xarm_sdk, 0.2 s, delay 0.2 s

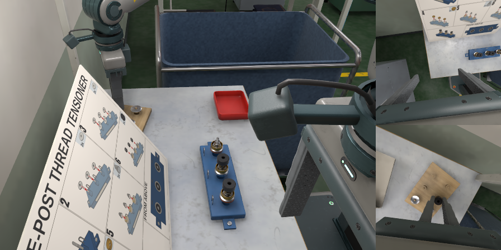R 760 -161 43, 0 0 -100, 23 -97 0, 24. L 505 403 245, 0 0 -100, 0 -100 0, 128. Base. Camera 656 531 555, -9 -75 -66, -99 10 2
right.set_servo_cartesian([760.0, -161.1, 43.1, 179.9, -0.1, 13.6])
right.set_gripper_position(161)
left.set_servo_cartesian([504.9, 403.5, 245.3, 179.9, 0.1, 0.0])
left.set_gripper_position(850)
base.move(0.0, 0.0, 0.0)

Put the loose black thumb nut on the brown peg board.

right.set_servo_cartesian([760.0, -160.8, 39.5, 179.9, -0.1, 13.6])
right.set_gripper_position(2)
left.set_servo_cartesian([505.0, 403.3, 245.3, 179.9, 0.0, 0.0])
base.move(0.1, 0.1, 0.0)
